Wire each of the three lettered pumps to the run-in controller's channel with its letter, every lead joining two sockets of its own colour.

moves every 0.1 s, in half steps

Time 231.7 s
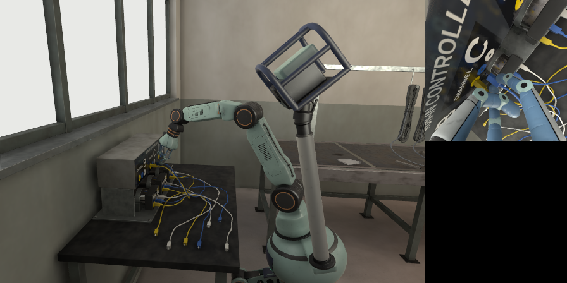C514 R438607564461592502592539495019t500528603i512501648m489501648e537539520

R490502505500494494500
R486502505
R486500503500498498500
R486498501
R486498501
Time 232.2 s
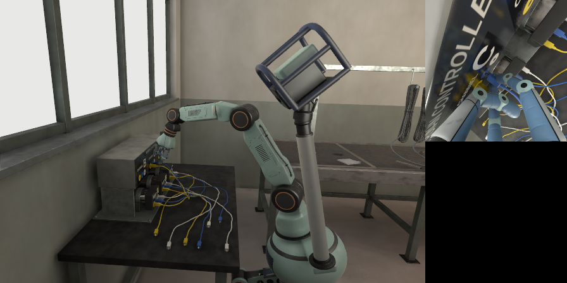C514 R434607565464593501593536497019t500528603i512502648m488502648e533541523

R486498501
R486500501
hold
hold
R498504500
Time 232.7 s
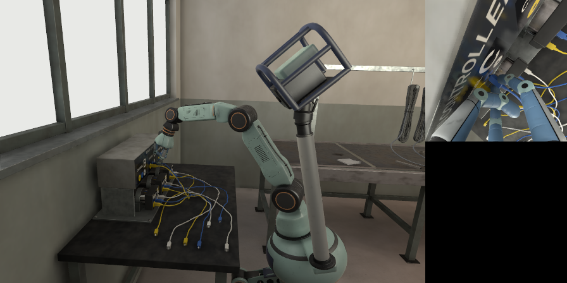C514 R433607565464593501593536497020t500528603i512505648m489505649e532543523

R502504500
hold
hold
Ri504502500m496502500
Ri507504500m493504500
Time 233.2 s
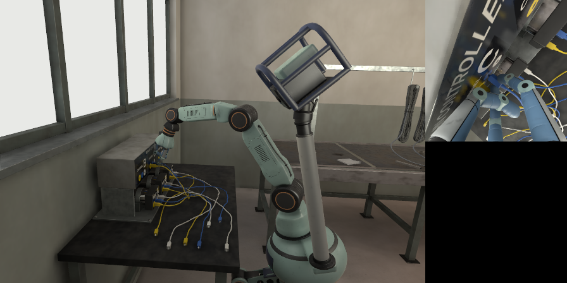C514 R433607565464593501593536497022t500528603i514505648m487505649e532542523

Ri509505500m491506500
hold
Ri500502500m499502500
Rt500500499i497501499m502500499
hold
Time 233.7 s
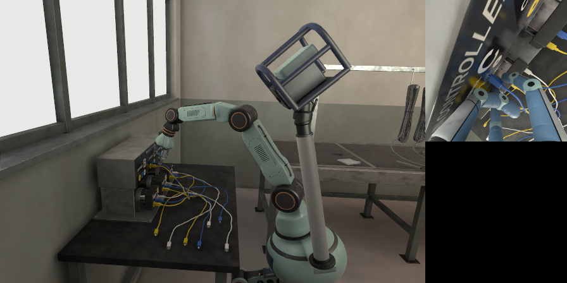C514 R433608565464593501593536497029t500528602i518509648m482509648e532542523

hold
Rt500500501i499500499m501501499
Rt500500501
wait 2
R506502500500500506500
R512504499499502514500
R518504501499502522500
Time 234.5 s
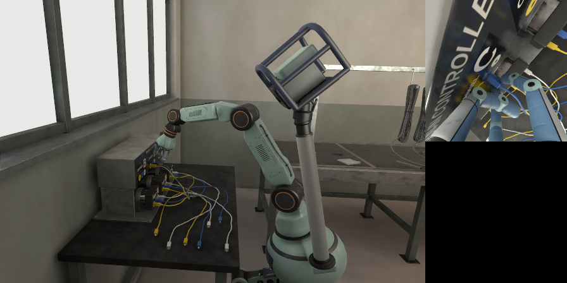C514 R434608565459591501591541496029t500528603i516509647m483510647e535540522

R520506501502504526500
R516508499501504522500
R512508499501502516500
hold
hold
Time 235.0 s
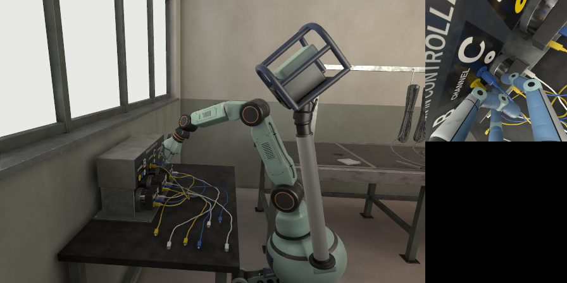C514 R437609565445583503583555495028t500528603i516509647m483509647e543535518

hold
R500500500
Ri491495500m508495500
Ri487493497m513493497
hold
Rm513493495
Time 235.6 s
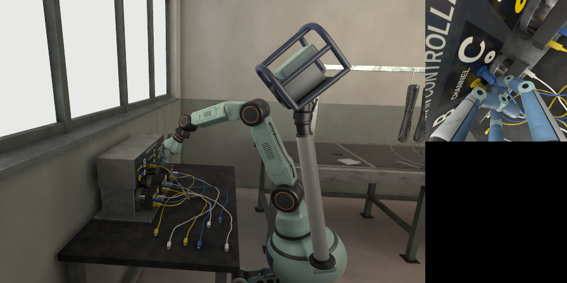C514 R437610565445583503583555495017t500528603i509504646m490505647e543535518

Ri491496496m516491492
Ri487494494m518490490
Ri482494491m520490487
Ri478495489m522490484
Rt500500499i476497487m523491484
